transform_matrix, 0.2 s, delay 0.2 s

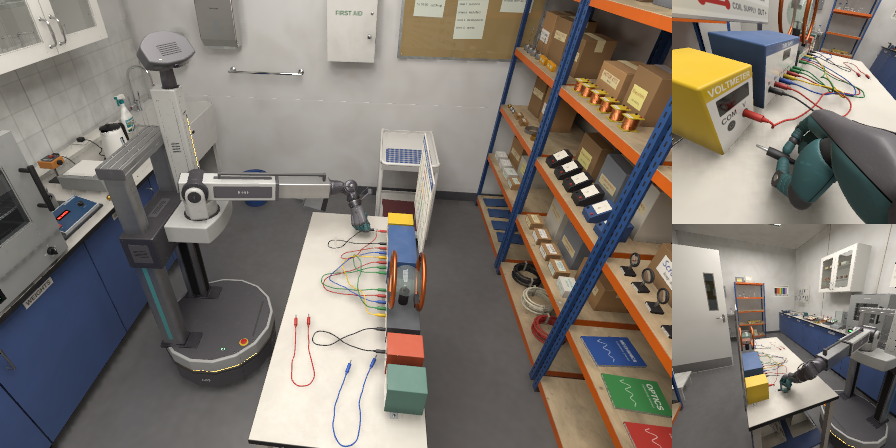R 831 63 12, 47 1 -88, -2 -100 -2, 0, tips 17 37 104, 19 57 104, 7 33 74, -8 29 67, -17 31 59. Base. Camera 761 -1453 1152, -5 81 -59, 100 7 1
matrix: 0.880 -0.023 0.474 0.831 -0.031 -0.999 0.009 0.063 0.473 -0.023 -0.881 0.012; gripper: 0.000; thumb: 0.017 0.037 0.104; index: 0.019 0.057 0.104; middle: 0.007 0.033 0.074; ring: -0.008 0.029 0.067; little: -0.017 0.031 0.059
base: 0.000 0.000 0.000

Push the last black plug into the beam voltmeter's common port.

matrix: 0.881 0.004 0.474 0.826 -0.014 -0.999 0.035 0.063 0.474 -0.037 -0.880 0.004; thumb: 0.017 0.039 0.103; index: 0.020 0.053 0.102; middle: 0.007 0.034 0.077; ring: -0.009 0.029 0.068; little: -0.016 0.032 0.064
